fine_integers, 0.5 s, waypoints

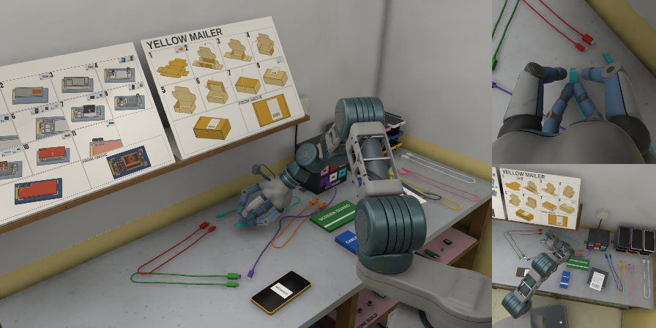R 669 -180 45, 55 42 -72, 2 -87 -49, 21, tips 0 -30 158, 30 0 157, 0 10 157, -9 0 157. Base. Camera 37 814 854, 48 -74 -47, -85 -53 -1
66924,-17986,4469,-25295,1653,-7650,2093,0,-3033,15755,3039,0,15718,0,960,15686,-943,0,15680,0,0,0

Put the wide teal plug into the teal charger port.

60405,-17204,6741,-25371,2352,-7753,599,0,-3009,15739,3050,0,15713,0,-909,14525,752,0,14676,-2,0,-3
